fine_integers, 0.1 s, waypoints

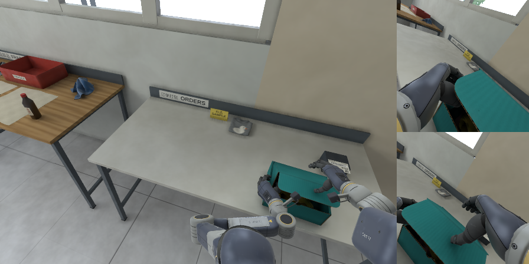R 523 -36 254, 39 28 -88, 84 29 47, 82, tips 16 -3 124, 21 95 125, 4 94 125, -13 95 122, -28 95 107. L 536 101 151, 88 -29 -38, -36 -93 -11, 27, tips 15 -25 125, 20 -68 125, 4 -66 125, -12 -68 121, -28 -66 109. Base. Camera -106 276 923, 72 22 -66, 32 -95 4
52337,-3617,25441,16364,23796,6990,8199,1580,-259,12411,2097,9451,12507,396,9429,12546,-1265,9508,12180,-2759,9513,10697,53609,10078,15065,24637,-5562,16798,2692,1508,-2493,12464,2016,-6801,12544,378,-6568,12513,-1199,-6766,12133,-2752,-6585,10900,0,0,0

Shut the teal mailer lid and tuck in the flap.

52465,-3662,25350,16416,23835,6995,7840,1408,84,12412,2102,9563,12564,401,9360,12541,-1258,9437,12168,-2776,9589,10665,53689,10055,15059,24694,-5669,16679,3042,1508,-2393,12464,2100,-6922,12490,380,-6979,12513,-1197,-6979,12156,-2778,-7175,10881,-41,-4,0
